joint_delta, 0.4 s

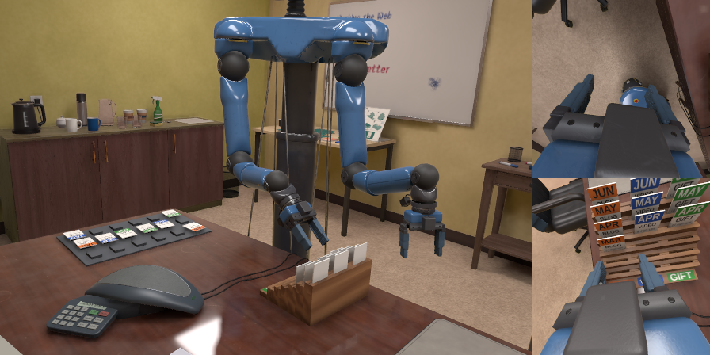R joints -40 8 91 17 -49 -23, 490 194 115, 44 66 -61, 84 -54 3, 60. L joints 42 6 104 0 -104 -20, 384 490 87, 8 7 -99, 38 -93 -4, 94. Torso joints 678. Base. Camera 1621 357 598, -93 -26 -25, -28 96 3

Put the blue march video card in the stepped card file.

R612410639504388393500 L500500501500500500500 B500500500
